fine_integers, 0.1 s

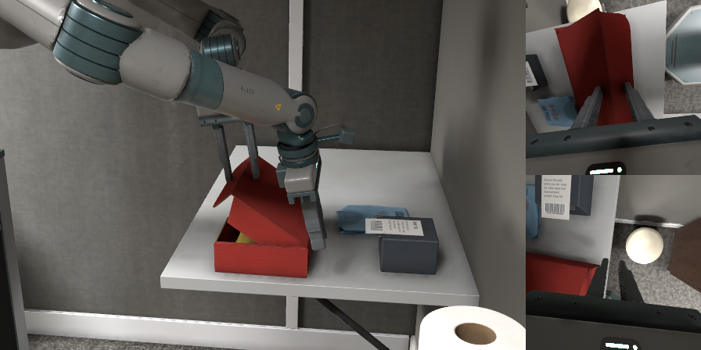R 719 -217 117, 20 19 -96, -1 -98 -20, 22. L 544 -7 161, 16 0 -99, -99 0 -16, 47. Base. Camera 768 -1348 634, -13 94 -33, 99 13 0
71947,-21741,11726,-29315,502,-2909,2190,54390,-734,16120,-21387,21371,-1767,4676,0,0,0

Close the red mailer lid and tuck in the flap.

73189,-19814,11041,-29285,430,-1161,5915,54408,-725,16046,-21374,21353,-1793,4662,-26,0,1
